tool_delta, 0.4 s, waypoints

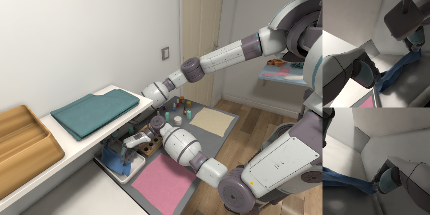R -401 660 625, -47 84 -29, -72 -55 -43, 0, tips 22 45 154, 30 61 154, 11 61 155. L -249 658 505, -45 83 -32, 68 55 48, 0, tips 22 -45 152, 30 -57 153, 9 -58 153. Base. Camera 755, -5 57 82, 100 9 0

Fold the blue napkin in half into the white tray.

R492471506507500500500t504542481i498475488m496487492 L505528506494499499500t505466485i498522489m499510494
